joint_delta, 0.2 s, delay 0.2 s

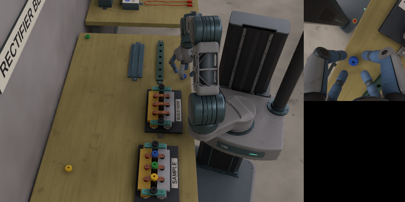R joints 44 114 29 100 0 51 -67, -193 -266 40, 1 0 -100, -2 -100 0, 53, tips 0 -36 157, 36 0 157, 0 36 157, -36 0 158. Torso joints 582. Base. Camera 960 -83 1122, -64 -19 -75, -30 96 1

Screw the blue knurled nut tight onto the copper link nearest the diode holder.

R498499503499505492488501t500500500i501500499m500501500r500500499 B500500500
